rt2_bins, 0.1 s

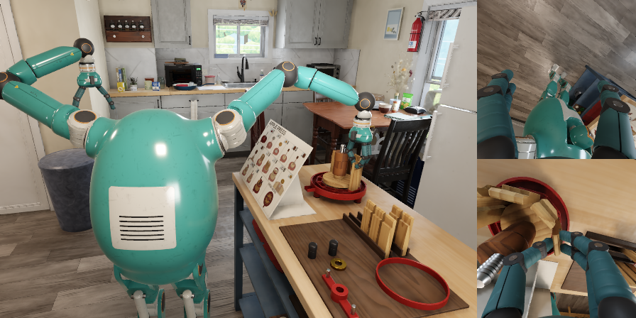R 148 -722 166, -2 -2 -100, -87 -49 2, 7, tips 0 -12 145, 12 11 147, -12 12 146. L 323 324 338, 0 0 -100, 64 -77 0, 126, tips 0 75 145, 12 -74 147, -12 -74 147. Base. Camera -942 -246 605, 93 -2 -36, -2 -100 1

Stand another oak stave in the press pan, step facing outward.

0 128 128 128 128 128 128 233 128 128 128 128 128 128 128 128 128 128 128 128 128 128 128 0 128 128 128 128 128 128 128 128 128 128 128 128
